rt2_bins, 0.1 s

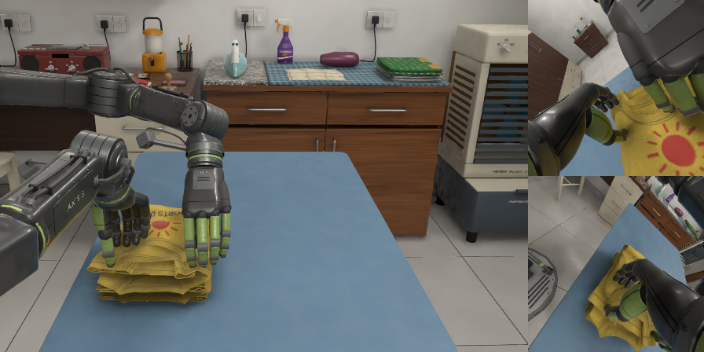R 393 18 67, -1 -3 -100, 2 100 -3, 51, tips 15 14 124, 21 81 126, 4 81 125, -13 79 121, -28 80 109. L 529 14 66, 0 -6 -100, -4 100 -6, 52, tips 15 -13 124, 21 -80 125, 4 -81 125, -12 -79 122, -28 -80 110. Base. Camera 596 -773 517, 5 93 -37, 100 -5 2

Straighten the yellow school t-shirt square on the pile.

0 128 129 128 128 128 128 146 128 133 127 128 125 128 128 126 128 128 127 128 128 128 128 128 129 128 128 128 128 201 128 119 125 128 133 127 128 131 127 128 129 128 128 128 128 128 128 128
